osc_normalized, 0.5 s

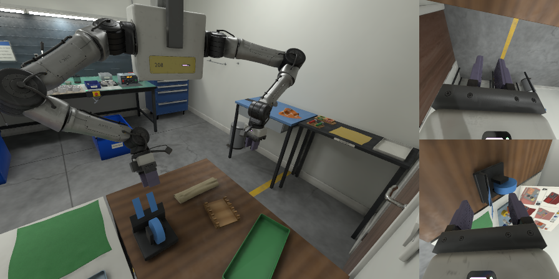R 387 -193 152, 60 11 -79, 78 15 61, 70. L 379 279 209, 0 0 -100, -99 -14 0, 25. Base. Camera 938 -286 644, -75 45 -48, 47 88 8

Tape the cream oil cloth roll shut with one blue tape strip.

[0.018, -0.084, -0.006, 0.000, 0.000, 0.000, -0.49, 0.000, 0.000, 0.000, 0.000, 0.000, 0.000, 0.47, 0.000, 0.000, 0.000]
